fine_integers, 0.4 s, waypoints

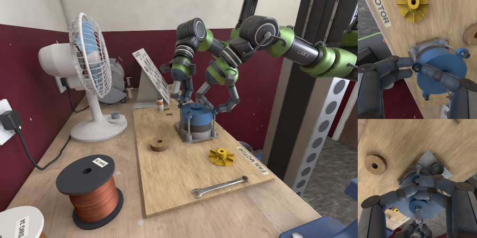R 545 45 114, 4 3 -100, -71 -71 -5, 0, tips 0 -8 128, 12 10 131, -12 1 126. L 467 137 111, 10 -4 -99, 92 -38 11, 13, tips 0 16 129, 12 -14 130, -12 -15 131. Base. Camera 721 562 322, -27 -86 -44, -95 32 -3
54471,4494,11391,-28590,11865,-329,0,0,-810,12820,1151,997,13072,-1152,77,12647,46669,13654,11109,25382,16992,944,1321,0,1568,12922,1152,-1445,13046,-1152,-1481,13081,0,0,0

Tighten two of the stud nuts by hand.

54391,4374,11291,-28586,11868,-325,336,0,-1205,12817,1151,1251,13056,-1151,431,12649,46660,13654,11106,25382,16993,946,1349,0,1520,12954,1151,-1401,13036,-1152,-1493,13074,1,-3,-2
